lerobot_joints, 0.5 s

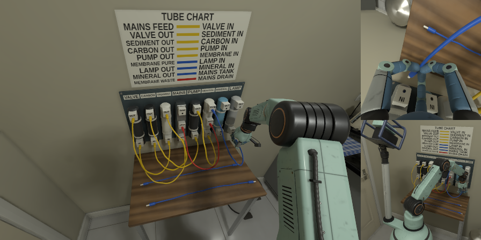R joints 22 38 82 8 42 -113, 578 -222 947, 21 -3 -98, 7 100 -1, 0, tips 0 -11 132, 3 4 132, -6 6 132. Torso joints 281. Base. Head -8 36. Camera 59 198 1547, 80 -11 -59, -14 -99 0
{"j1.pos": 21.8, "j2.pos": 37.6, "j3.pos": 81.8, "j4.pos": 8.4, "j5.pos": 42.3, "j6.pos": -113.0, "grip.pos": 0, "thumb_x.pos": 0.0, "thumb_y.pos": -11.1, "thumb_z.pos": 132.2, "index_x.pos": 3.3, "index_y.pos": 3.6, "index_z.pos": 132.4, "middle_x.pos": -6.3, "middle_y.pos": 5.7, "middle_z.pos": 131.8, "t1.pos": 280.8, "forward.pos": 0.0, "left.pos": 0.0, "turn_left.pos": 0.0, "pan.pos": -8.1, "tilt.pos": 36.0}

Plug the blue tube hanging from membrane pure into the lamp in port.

{"j1.pos": 22.5, "j2.pos": 38.4, "j3.pos": 77.2, "j4.pos": 11.8, "j5.pos": 45.7, "j6.pos": -125.8, "grip.pos": 13, "thumb_x.pos": 0.0, "thumb_y.pos": 6.9, "thumb_z.pos": 118.3, "index_x.pos": -21.7, "index_y.pos": -12.3, "index_z.pos": 106.6, "middle_x.pos": 13.8, "middle_y.pos": -8.3, "middle_z.pos": 110.0, "t1.pos": 280.8, "forward.pos": 0.0, "left.pos": 0.0, "turn_left.pos": 0.0, "pan.pos": -8.0, "tilt.pos": 36.0}
